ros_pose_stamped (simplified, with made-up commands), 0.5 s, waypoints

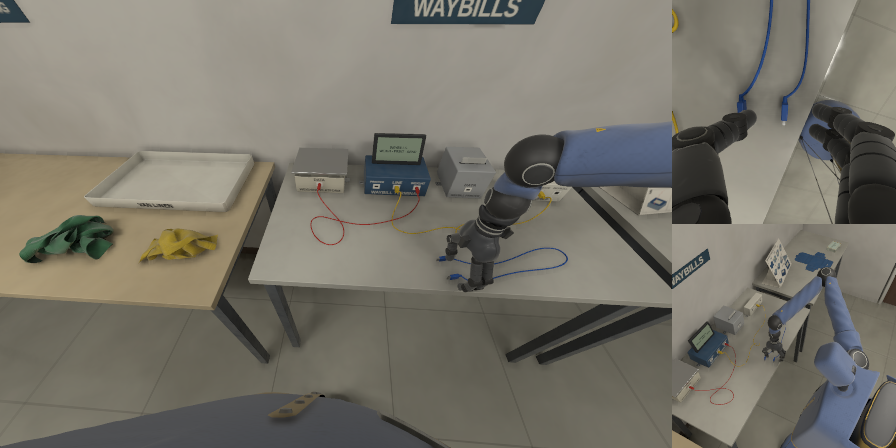R 569 -249 48, 0 0 -100, -92 -39 0, 72, tips 0 -48 176, 15 47 178, -15 47 178. Base. Camera 133 11 638, 66 16 -73, 22 -97 -1
pose: {position: {x: 0.5689, y: -0.2495, z: 0.0483}, orientation: {x: 0.833, y: -0.554, z: -0.001, w: 0.000}}
gripper: {position: 0.0722}
thumb: {thumb_x: 0.0000, thumb_y: -0.0482, thumb_z: 0.1764}
index: {index_x: 0.0152, index_y: 0.0466, index_z: 0.1781}
middle: {middle_x: -0.0152, middle_y: 0.0465, middle_z: 0.1782}
base: {forward: 0.0000, left: 0.0000, turn_left: 0.000}

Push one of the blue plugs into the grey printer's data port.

pose: {position: {x: 0.5507, y: -0.2600, z: 0.0455}, orientation: {x: 0.835, y: -0.550, z: 0.010, w: -0.011}}
gripper: {position: 0.0721}
thumb: {thumb_x: 0.0000, thumb_y: -0.0478, thumb_z: 0.1761}
index: {index_x: 0.0152, index_y: 0.0465, index_z: 0.1781}
base: {forward: -0.0001, left: -0.0001, turn_left: -0.001}
